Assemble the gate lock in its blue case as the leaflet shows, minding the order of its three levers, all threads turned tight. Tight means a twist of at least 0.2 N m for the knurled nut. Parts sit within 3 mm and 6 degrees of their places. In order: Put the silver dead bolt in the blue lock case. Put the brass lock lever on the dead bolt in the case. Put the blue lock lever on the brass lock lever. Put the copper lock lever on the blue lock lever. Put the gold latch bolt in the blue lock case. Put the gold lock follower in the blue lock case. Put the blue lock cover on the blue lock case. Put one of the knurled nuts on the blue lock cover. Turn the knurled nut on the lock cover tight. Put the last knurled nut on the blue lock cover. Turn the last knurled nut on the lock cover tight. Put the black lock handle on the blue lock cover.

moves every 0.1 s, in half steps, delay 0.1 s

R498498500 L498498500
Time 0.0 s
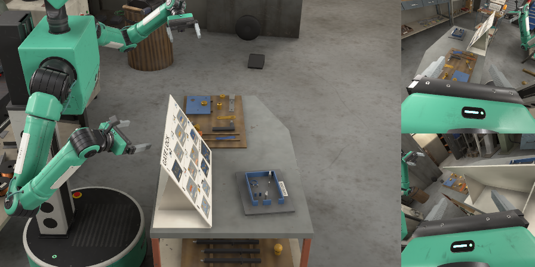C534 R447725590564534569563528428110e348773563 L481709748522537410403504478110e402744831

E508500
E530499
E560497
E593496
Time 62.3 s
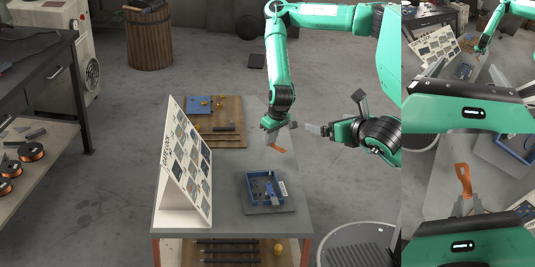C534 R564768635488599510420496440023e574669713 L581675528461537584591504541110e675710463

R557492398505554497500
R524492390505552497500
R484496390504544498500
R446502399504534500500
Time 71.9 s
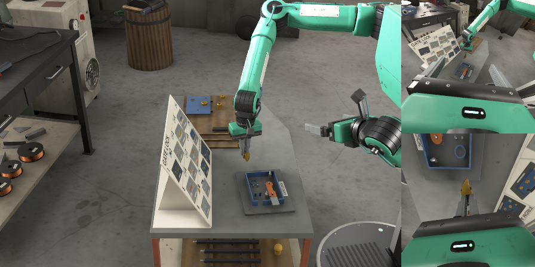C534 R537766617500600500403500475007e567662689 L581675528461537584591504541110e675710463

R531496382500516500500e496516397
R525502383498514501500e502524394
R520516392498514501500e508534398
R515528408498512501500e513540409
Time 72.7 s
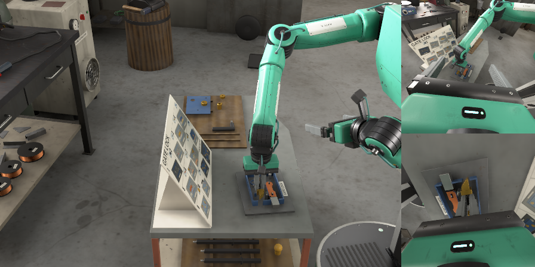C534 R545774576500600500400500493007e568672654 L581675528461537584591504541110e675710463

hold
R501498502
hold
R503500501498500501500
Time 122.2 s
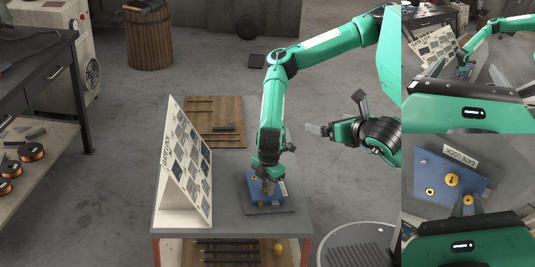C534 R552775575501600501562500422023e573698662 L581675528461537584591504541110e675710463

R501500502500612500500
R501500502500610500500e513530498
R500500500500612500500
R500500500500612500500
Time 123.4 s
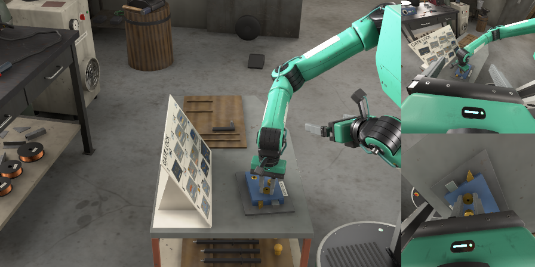C534 R552775575500600500408500540023e580712664 L581675528461537584591504541110e675710463

R500500500500612500500
R500500500498612501500
R500498500498612501500
R500498500499612498500e526532485
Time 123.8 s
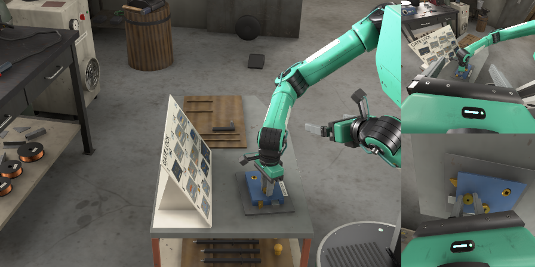C534 R552776575499600500469500595023e583718663 L581675528461537584591504541110e675710463

R499498498500612500500
R499498498500612500500
R499498498498610501500
R500498500500612500500e514516487
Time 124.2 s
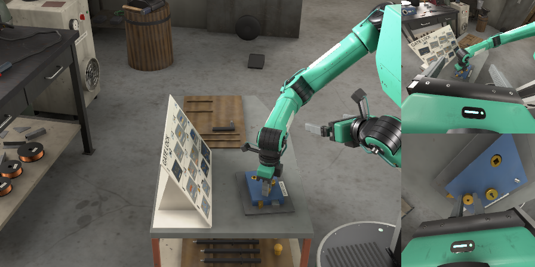C534 R552776575499600501551500586023e589725660 L581675528461537584591504541110e675710463

R500498500500612500500
R500498500500604500500
R499498498500564500500
R499498498500524500500
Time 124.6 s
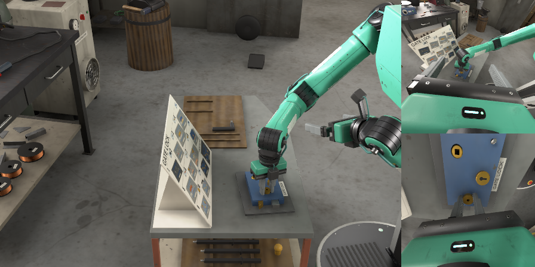C534 R552776575500600501597500526023e593730658 L581675528461537584591504541110e675710463

hold
hold
R501498502
hold
hold
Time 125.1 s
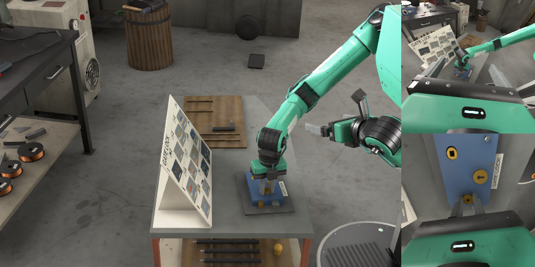C534 R552776575500600501598500521023e594730657 L581675528461537584591504541110e675710463

hold
R501498502
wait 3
R501498502500500500511
hold
hold
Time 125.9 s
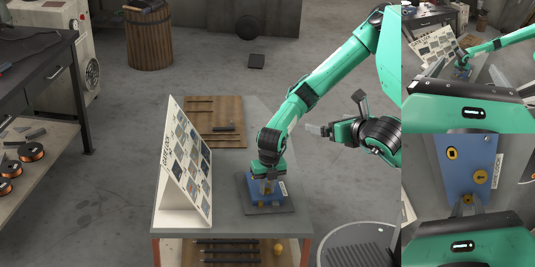C534 R552776575500600501598500521023e594730657 L581675528461537584591504541110e675710463

hold
hold
R503496501498470501500e480480510
R502494499497424499500e461460517
R498496501497398499500
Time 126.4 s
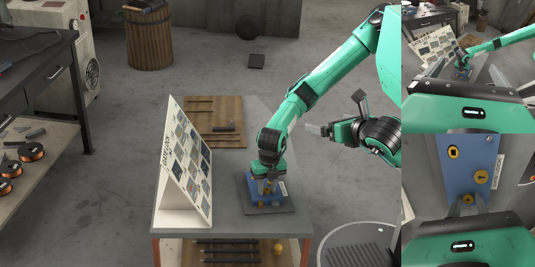C534 R552776575499600501595500531034e592729658 L581675528461537584591504541110e675710463

R499498503497392499500
R503498501500390500500
R503498501500390500500
R501498502498390501500
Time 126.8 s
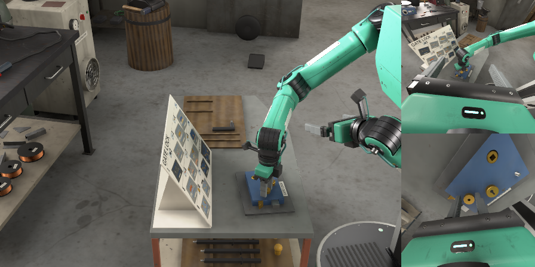C534 R552775575500600500543500590034e585721661 L581675528461537584591504541110e675710463

R502498504498390501500
R502498504500390500500
R502496504500392500500
R501496502498390501500
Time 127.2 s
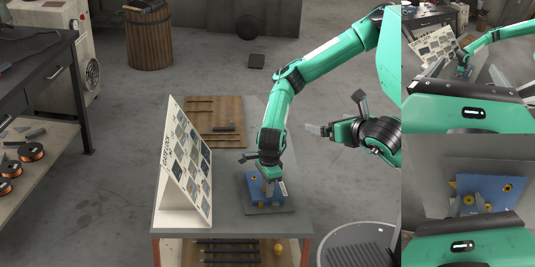C534 R552775575500600500461500592034e580714663 L581675528461537584591504541110e675710463

R501498502497390499500e490480498
R502498504500390500500
R504498503500390500500
R503498501498390501500
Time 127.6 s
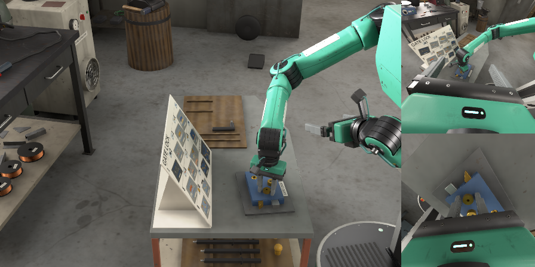C534 R552775575500600500405500532034e578708663 L581675528461537584591504541110e675710463

R501498502498390501500
R502498504500390500500
R503498501499390498500
R501498502500392500500
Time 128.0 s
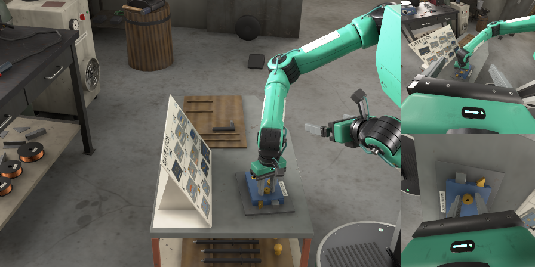C534 R552775575500600500413500450034e575703663 L581675528461537584591504541110e675710463

R501498502498390501500
R501496502500390500500e496488495
R502498504500390500500
R504498503500390500500
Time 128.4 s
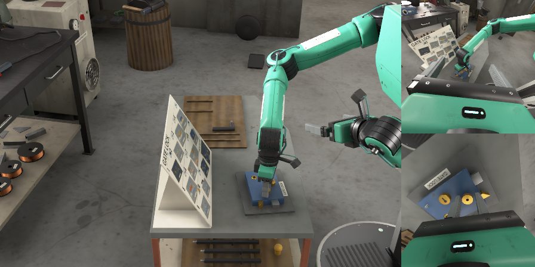C534 R552775575500600500480500402034e573699663 L581675528461537584591504541110e675710463

R502498504500390500500
R503498501499390498500
R501498502498392501485
R501498502498420501500
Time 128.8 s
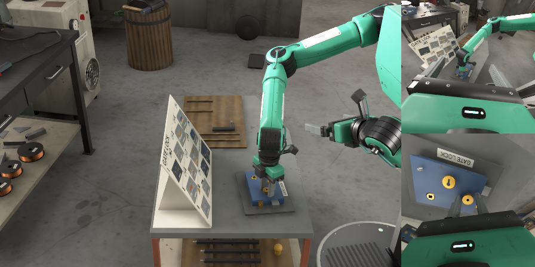C534 R552775575500600500560500420034e572695662 L581675528461537584591504541110e675710463

R502498504500464500500
hold
hold
R501498502500530500494
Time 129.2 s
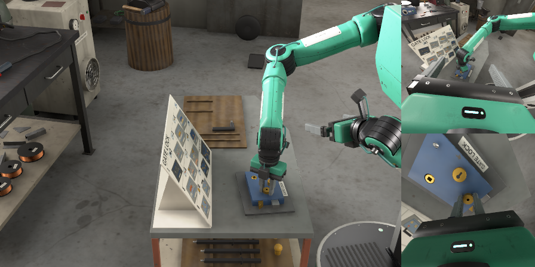C534 R552775575500600500585500447024e571693662 L581675528461537584591504541110e675710463

R501498502500576500500
R501498502500602500500
R501498502500610500500
R503498501500610500500e508522498
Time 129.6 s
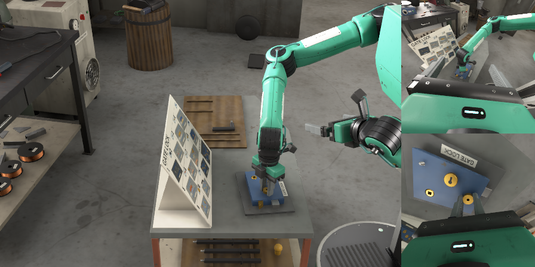C534 R552775575500600500551500414024e572695662 L581675528461537584591504541110e675710463

R503498501502610499500
R503498501500610500500
R502498499500610500500
R502498499500610500500
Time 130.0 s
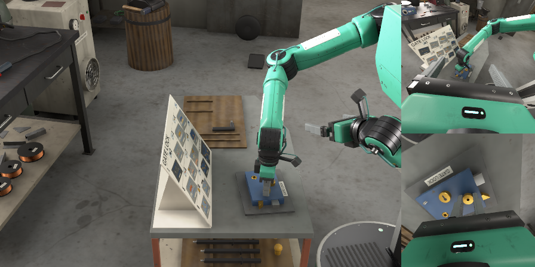C534 R552775575500600500469500405024e573699663 L581675528461537584591504541110e675710463

R502498499500610500500
R502498499500610500500e513526498
R502498499500610500500
R502496499500610500500
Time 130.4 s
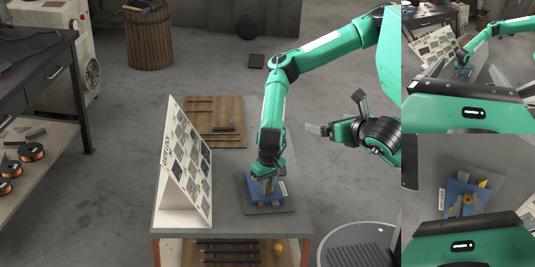C534 R552775575500600501408500461024e575704663 L581675528461537584591504541110e675710463

R501496497498610501500
R501496497498610501500
R499496498498610501500
R499496498500610500500
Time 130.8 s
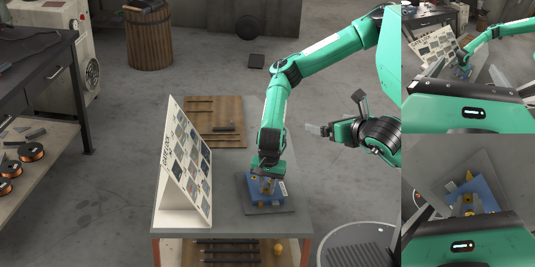C534 R552776575500600501410500543024e578709663 L581675528461537584591504541110e675710463

R499496498500610500500e518530491
R499496498498610501500
R499496498498610501500
R499496498500610500500
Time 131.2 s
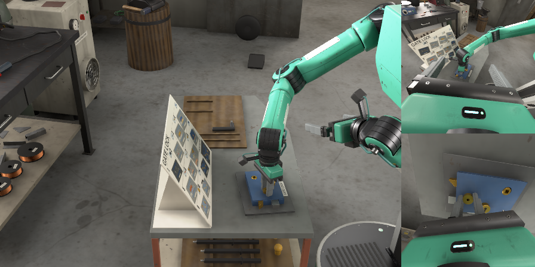C534 R552776575500600500472500596024e581715663 L581675528461537584591504541110e675710463

R499496498500610500500
R499496498500610500500
R499496498500610500500
R499496498500610500500e527532482
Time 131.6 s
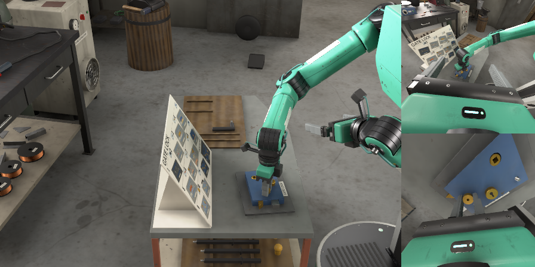C534 R552776575501600500553500585024e585721662 L581675528461537584591504541110e675710463

R497496499500610500500
R497496499500580500500
R499496498500534500500
hold
